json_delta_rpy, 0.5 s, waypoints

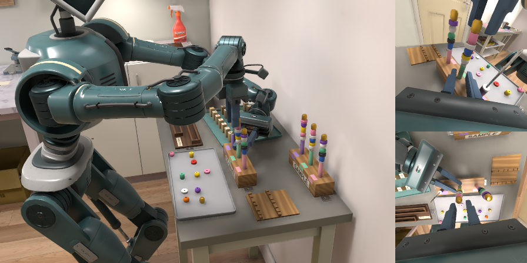R 456 -34 970, 0 0 -100, 34 -94 0, 23. L 480 -12 871, -44 -83 -34, -88 47 1, 22. Base. Camera 423 -1051 1478, -6 88 -47, 100 4 -6

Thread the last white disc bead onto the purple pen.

{"right": {"position": {"x": -64.7, "y": -59.9, "z": -73.2}, "rotation": {"roll": 0.1, "pitch": 0.3, "yaw": -11.7}}, "left": {"position": {"x": 9.1, "y": 61.5, "z": 8.7}, "rotation": {"roll": 0.1, "pitch": -0.2, "yaw": 16.0}}, "base": {"forward": -0.1, "left": -0.1, "turn_left": 0.0}}
